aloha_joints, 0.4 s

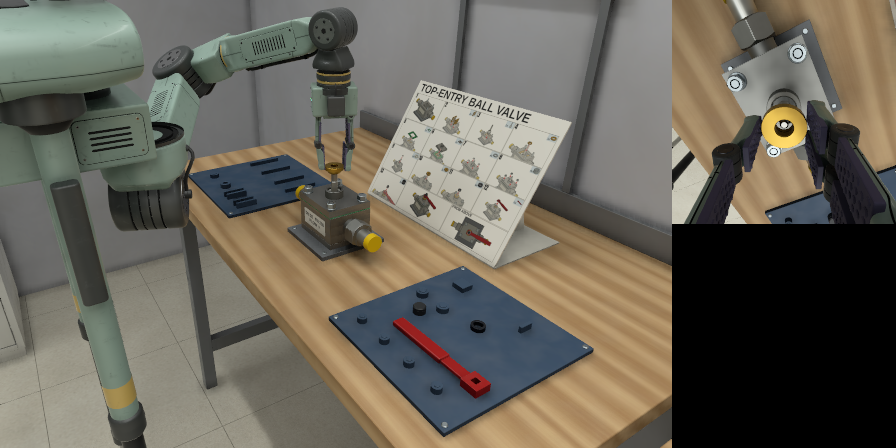R joints -67 108 62 118 60 105 -125, 587 18 166, 0 0 -100, 91 -42 0, 36. Torso joints 588. Base. Camera 73 -834 534, 46 76 -46, 85 -52 0
[-1.167, 1.877, 1.076, 2.064, 1.054, 1.830, -2.177, 0.30, 0.588, 0.000, 0.000, 0.000]

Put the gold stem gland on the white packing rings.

[-1.176, 1.849, 1.117, 2.107, 1.092, 1.794, -2.184, 0.28, 0.588, 0.000, 0.000, 0.000]
